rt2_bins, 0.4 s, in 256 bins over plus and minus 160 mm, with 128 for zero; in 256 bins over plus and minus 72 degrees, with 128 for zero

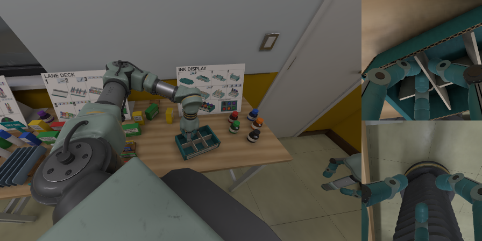R 483 -252 989, 0 0 -100, -90 -44 0, 40, tips 0 -28 147, 24 14 146, -24 14 147. L 394 253 885, -5 -3 -100, 91 -41 -3, 9, tips 0 18 146, 8 -5 147, -9 -5 146. Base. Head 39 47. Camera 87 51 1408, 52 43 -73, 64 -77 0

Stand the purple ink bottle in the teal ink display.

0 128 128 128 128 128 128 184 128 128 128 128 128 128 128 128 128 126 128 143 128 128 128 239 128 128 128 128 128 128 128 128 128 128 128 128 128 128
